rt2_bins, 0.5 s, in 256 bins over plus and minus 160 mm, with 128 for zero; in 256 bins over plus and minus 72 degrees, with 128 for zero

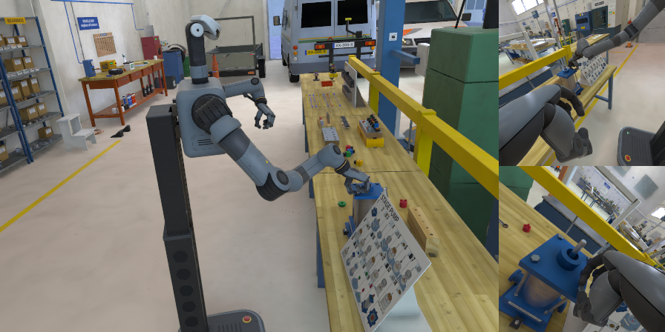R 635 -111 222, 7 -2 -100, 96 -27 7, 2, tips 17 33 108, 25 57 109, 6 44 75, -13 40 67. L 331 379 394, -33 -28 -90, -64 77 0, 10, tips 18 -28 108, 26 -65 109, 6 -44 74, -13 -40 67. Base. Camera 46 -1383 933, 11 92 -38, 99 -14 -7

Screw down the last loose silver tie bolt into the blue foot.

0 126 128 128 129 129 70 254 131 146 118 127 113 117 128 128 124 128 128 124 128 128 128 128 128 128 228 128 128 128 128 128 128 128 128 128 128 128 128 128 128 128
